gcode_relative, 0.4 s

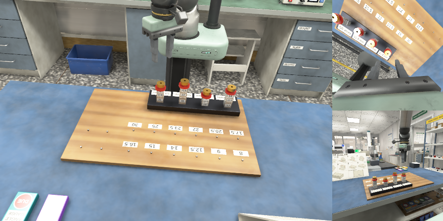R 499 -66 210, 0 0 -100, 64 -77 0, 42. Base. Camera 1186 -27 579, -76 -2 -65, -6 100 5

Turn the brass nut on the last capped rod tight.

M2
